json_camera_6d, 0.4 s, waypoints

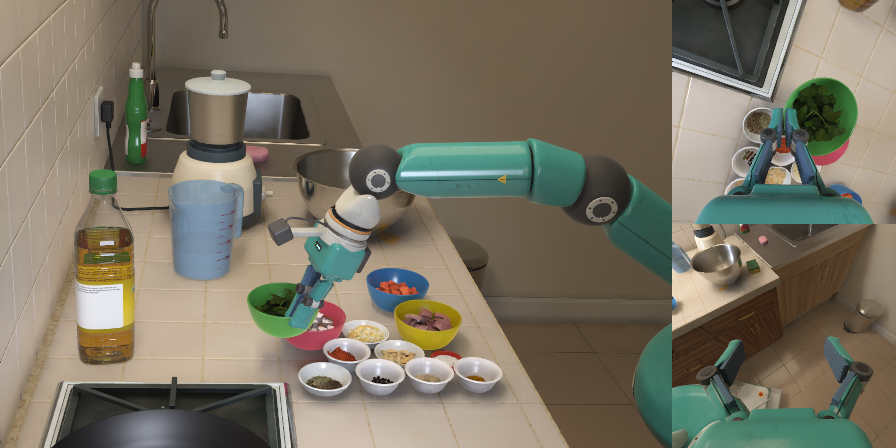R 735 -250 1794, -81 29 51, 44 -28 85, 96. L -51 125 1246, -44 83 35, -38 -53 76, 3. Camera 696, 8 -92 -38
{"right": {"position": [0.735, -0.250, 1.794], "rotation": [-0.392, -0.915, -0.099, 0.441, -0.281, 0.852], "gripper": 0.096}, "left": {"position": [-0.051, 0.125, 1.246], "rotation": [-0.812, -0.203, -0.547, -0.381, -0.526, 0.760], "gripper": 0.003}}

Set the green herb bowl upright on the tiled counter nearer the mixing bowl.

{"right": {"position": [0.735, -0.250, 1.795], "rotation": [-0.391, -0.915, -0.099, 0.441, -0.281, 0.852], "gripper": 0.096}, "left": {"position": [0.007, 0.050, 1.315], "rotation": [-0.788, -0.190, -0.585, -0.425, -0.520, 0.741], "gripper": 0.000}}
